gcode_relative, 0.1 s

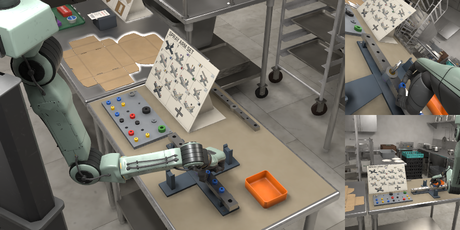R 417 -348 53, 7 -1 -100, 100 -6 7, 5, tips 22 39 128, 24 72 130, 8 54 76, -13 52 67. Base. Camera -636 -864 1265, 66 42 -62, 50 -86 -4

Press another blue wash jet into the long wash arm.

G91 G1 X-0.1 Y-0.2 Z-2.8 A0.0 B0.0 C0.0 S0.0
M100 (thumb) 1.2 3.4 -3.7
M100 (index) 0.9 -3.0 -2.3
